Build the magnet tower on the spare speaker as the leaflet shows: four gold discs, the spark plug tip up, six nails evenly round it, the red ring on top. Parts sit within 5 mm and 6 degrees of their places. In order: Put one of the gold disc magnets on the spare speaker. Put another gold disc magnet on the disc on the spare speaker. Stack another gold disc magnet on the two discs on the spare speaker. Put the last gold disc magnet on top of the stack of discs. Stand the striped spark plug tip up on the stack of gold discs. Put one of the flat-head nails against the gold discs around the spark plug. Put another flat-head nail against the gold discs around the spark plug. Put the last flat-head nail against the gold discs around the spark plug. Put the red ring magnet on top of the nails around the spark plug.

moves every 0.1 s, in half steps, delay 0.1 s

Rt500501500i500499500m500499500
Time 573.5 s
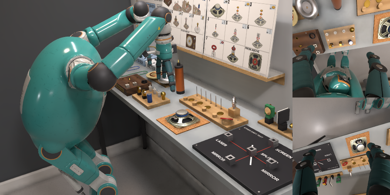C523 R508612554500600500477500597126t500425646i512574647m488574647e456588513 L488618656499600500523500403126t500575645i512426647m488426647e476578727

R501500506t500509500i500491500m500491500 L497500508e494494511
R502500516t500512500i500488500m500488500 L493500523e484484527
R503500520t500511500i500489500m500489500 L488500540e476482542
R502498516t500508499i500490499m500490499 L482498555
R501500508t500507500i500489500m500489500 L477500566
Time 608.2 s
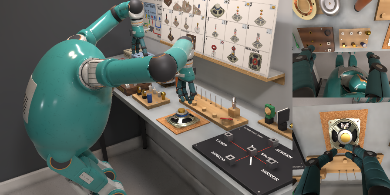C523 R534647590499600500455499589018t500482646i512517647m488517647e506588522 L482619676499600499537500407126t500575645i512426647m488426647e453579742

R603486487
R603488487
R603488487
R602488489
R590490491
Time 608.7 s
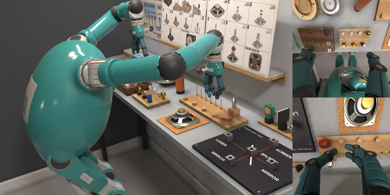C523 R563643586499600500455499589018t500482646i512517647m488517647e514592532 L482618676500600499537500407126t500575645i512426647m488426647e453578742

R574492491e522500539
R552494495
R530496498
R514500498
hold
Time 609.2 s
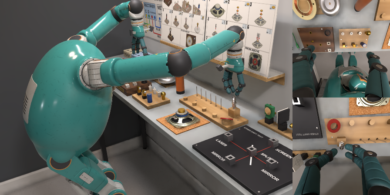C523 R578641584499600500455499589018t500482646i512517647m488517647e519592540 L482618676499600499537500407126t500575645i512426647m488426647e453578742

R500500500
hold
hold
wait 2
R498512500
R498522500
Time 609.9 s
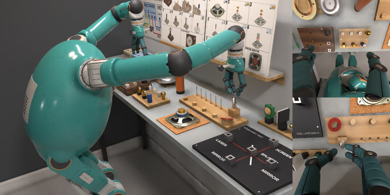C523 R578641584500600500455499589018t500482646i512517647m488517647e519592540 L482618676499600499537500407126t500575645i512426647m488426647e453578742

R498528498
R498528498500500498500
R498524500
R500516500
hold
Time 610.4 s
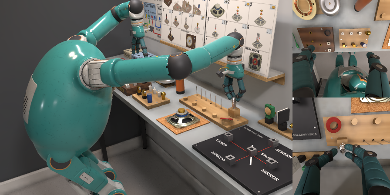C523 R577648584500600500455500589018t500482646i512517647m488517647e518595538 L482618676499600499537500407126t500575645i512426647m488426647e453578742

hold
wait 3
Rt500505500i500495500m500495500
hold
Rt500505500i500494500m500495500
Rt500505500i500494500m500495500
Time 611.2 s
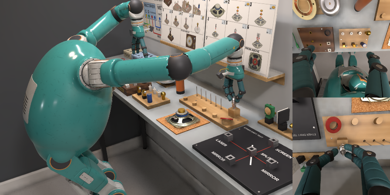C523 R577649584500600500455500589010t500486646i512513647m488514647e518595538 L482618676499600499537500407126t500575645i512426647m488426647e453578742

Rt500505500i500494500m500495500
Rt500505500i500494500m500495500
Rt500502499i500498499m500498499
Rt500505497i500497498m500496498
hold
